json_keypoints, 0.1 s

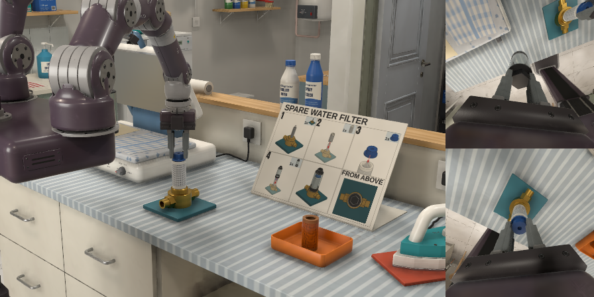R 475 68 167, 0 0 -100, 75 -66 0, 28. L 393 304 335, 0 0 -100, -46 -89 0, 32. Base. Camera -488 -1241 641, 63 73 -27, 76 -65 0
{"right": {"points": [475.8, 67.9, 287.3, 457.2, 83.3, 167.4, 493.4, 51.8, 167.3]}, "left": {"points": [392.9, 305.0, 454.8, 381.3, 281.4, 334.8, 405.2, 327.6, 334.7]}, "base": [0.0, 0.0, 0.000]}

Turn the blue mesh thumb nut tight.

{"right": {"points": [475.5, 68.6, 287.4, 468.7, 76.3, 167.5, 482.5, 61.7, 167.4]}, "left": {"points": [393.3, 305.3, 454.9, 389.1, 295.9, 335.0, 398.3, 313.6, 334.9]}, "base": [-0.1, 0.1, 0.000]}
